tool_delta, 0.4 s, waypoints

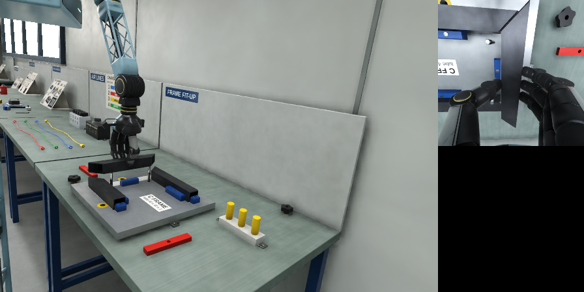R -330 352 1082, -3 100 4, -68 -5 73, 34, tips 0 -29 175, 30 28 178, 0 28 178, -30 28 177. Camera 481, 2 24 97, 99 -10 0

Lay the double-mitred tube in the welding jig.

R503498533500500500485t500526490i500486496m500485496r500487496
